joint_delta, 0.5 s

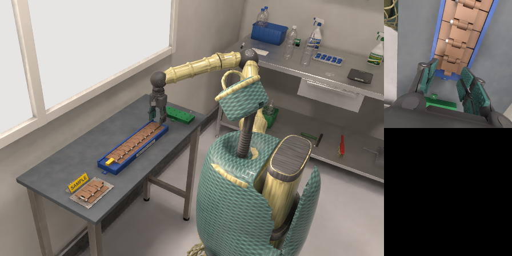R joints 142 51 47 118 116 79 -38, 622 -265 80, 0 -2 -100, 100 -1 0, 54. Torso joints 473. Base. Camera -268 1087 1100, 38 -75 -55, -86 -50 9

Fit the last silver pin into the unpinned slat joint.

R560439413505453647625490 B500500500
